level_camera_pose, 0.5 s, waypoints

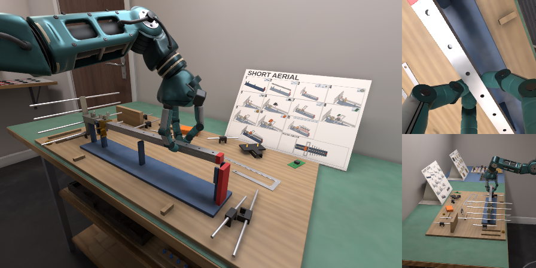R -35 194 419, 4 100 -2, -100 4 4, 9, tips 0 -6 151, 22 13 151, -5 3 152. Base. Camera 315, 2 38 93, 100 -5 0
R491548355504600498400504504009t500500500i500500500m500500500 B500500500

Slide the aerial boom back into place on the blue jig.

R491549354504600499400504505014t500520487i472484483m528484476
